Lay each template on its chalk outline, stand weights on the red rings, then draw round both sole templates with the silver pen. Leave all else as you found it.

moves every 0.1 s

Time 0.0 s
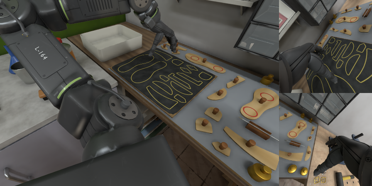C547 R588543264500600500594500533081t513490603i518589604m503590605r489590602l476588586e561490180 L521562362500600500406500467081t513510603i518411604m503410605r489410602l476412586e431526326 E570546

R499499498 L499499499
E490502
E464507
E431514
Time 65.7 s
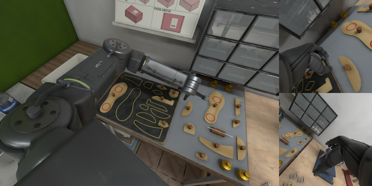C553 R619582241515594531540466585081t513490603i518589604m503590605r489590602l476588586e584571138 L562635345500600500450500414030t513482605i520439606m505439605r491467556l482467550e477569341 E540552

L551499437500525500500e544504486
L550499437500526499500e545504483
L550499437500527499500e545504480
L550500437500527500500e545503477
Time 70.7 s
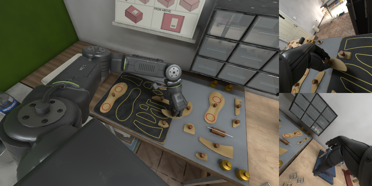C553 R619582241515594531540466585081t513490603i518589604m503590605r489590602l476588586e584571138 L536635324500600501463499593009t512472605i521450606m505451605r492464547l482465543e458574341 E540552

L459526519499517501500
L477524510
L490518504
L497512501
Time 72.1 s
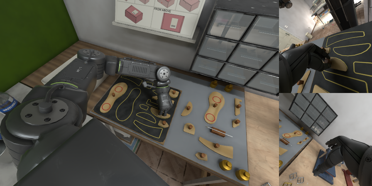C553 R619582241515594531540466585081t513490603i518589604m503590605r489590602l476588586e584571138 L525644329499600501476499597009t512472605i521450606m505451605r492464547l482465543e454577340 E540552

L499500498500497500500
L499501499
L499502499
hold
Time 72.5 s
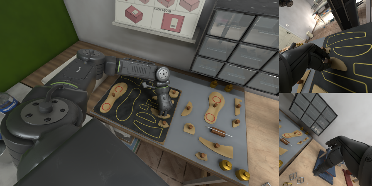C553 R619582241515594531540466585081t513490603i518589604m503590605r489590602l476588586e584571138 L525644329499600501474499596009t512472605i521450606m505451605r492464547l482465543e453577340 E540552

hold
Lt503491498i498507498m500502500
L499501500t501497499i499502499m500501500
Lt500501500i500499500m500499500
Lt500501500i500499500m500498500
Lt500501500i500498500m500498500
Lt500502500i500498500m500497500
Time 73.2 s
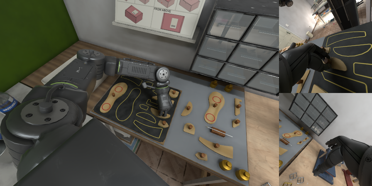C553 R619582241515594531540466585081t513490603i518589604m503590605r489590602l476588586e584571138 L525645329499600501474499596014t511474605i521448606m505449605r492464547l482465543e453577340 E540552

Lt500505500i500493500m500494500r500501501l500501501
Lt501508499i499490499m500490500r500501504
Li499493499m500493500r500501503l501502503
Lt501504500r500502503l501502503
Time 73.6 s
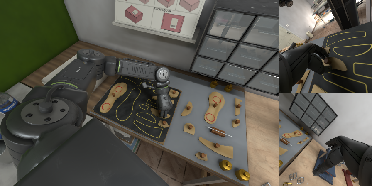C553 R619582241515594531540466585081t513490603i518589604m503590605r489590602l476588586e584571138 L525645329499600501474499596029t512482604i520439606m505440605r492465550l482467545e453577340 E540552

Lr500501504l501501504
Ll500500503
Lr500499503
Lr500500502l500500502
L499499499
L499497499
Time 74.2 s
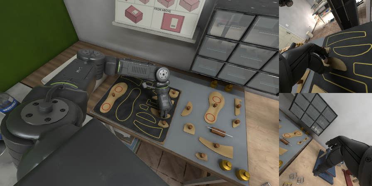C553 R619582241515594531540466585081t513490603i518589604m503590605r489590602l476588586e584571138 L525645329499600501474499596031t512483605i520439605m505440605r492466555l482467550e453577340 E540552

L499493499
L499486500
L502481498500499499500i500501500
L516478488500498499500
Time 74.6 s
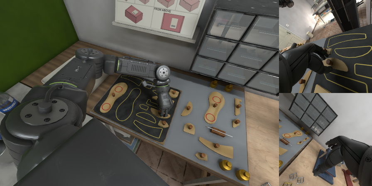C553 R619582241515594531540466585081t513490603i518589604m503590605r489590602l476588586e584571138 L525641329500600501473499596031t512483605i520439605m505440605r492466555l482467550e452576340 E540552

L532479476500496500500e523496503
L550485464500493500500e539499502
L560491457500490500500e548503499
L565496453499488500500e554507495
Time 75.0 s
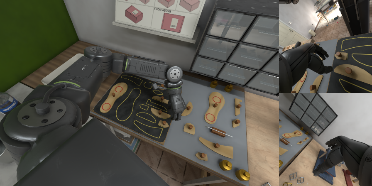C553 R619582241515594531540466585081t513490603i518589604m503590605r489590602l476588586e585571138 L539636319499600501467499594030t512483605i520440605m505440605r492466555l482467550e463575341 E540552

L567498452499487499500e557508491
L567499452499487499500e560508486
L567500452500487499500e560505482
L566502452500488499500
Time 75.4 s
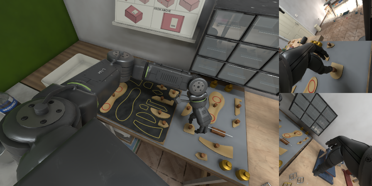C553 R619582241515594531540466585081t513490603i518589604m503590605r489590602l476588586e584571138 L562635303499600500453499588030t512483605i520440605m505440605r492466555l482467550e482577337 E540552

L564505454500489499500
L553512461500491499500
L539517471
L521515484
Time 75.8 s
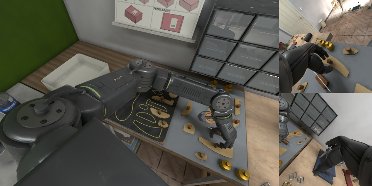C553 R618582241515594531540466585081t513490603i518589604m503590605r489590602l476588586e584571139 L581639290499600500444499583030t512483605i520440605m505440605r492466555l482467550e499580328 E540552

hold
hold
hold
L499500500500499499500
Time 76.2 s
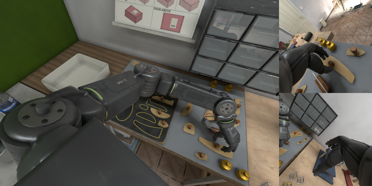C553 R618582241515594531540466585081t513490603i518589604m503590605r489590602l476588586e584571139 L583641288499600500444500583030t512483605i520440605m505440605r492466555l482467550e502582325 E540552

hold
hold
L498499500
hold
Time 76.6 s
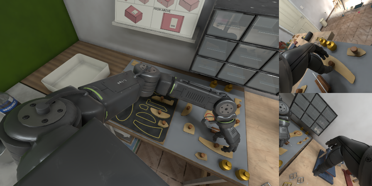C553 R618582241515594531540466585081t513490603i518589604m503590605r489590602l476588586e584571139 L583641288500600500443500582030t512483605i520440605m505440605r492466555l482467550e502582325 E540552

L498502500t500494500i500505500m500505500
L499509500
L499513500t500494500i500506500
L499513500t500495500i500506500m500505500
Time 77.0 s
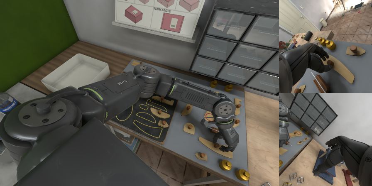C553 R618582241515594531540466585081t513490603i518589604m503590605r489590602l476588586e584571139 L584643288500600500443500582020t513477605i520445606m505444605r492466555l482467550e502583325 E540552

L499509500t500495500i500506500
Lt500495500i500506500m500505500
Lt500499500i500503500m500505500
Li500501499m500505500
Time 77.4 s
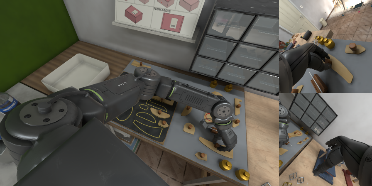C553 R618582241515594531540466585081t513490603i518589604m503590605r489590602l476588586e584571139 L584646288500600500443500582012t513474605i520449606m505450605r492466555l482467550e502585324 E540552

Lm500505500
Lt501492498i499505499m500501499
Lt501489497i499506499r500500498l500500498
hold
Lm500502499r500500497l501500498
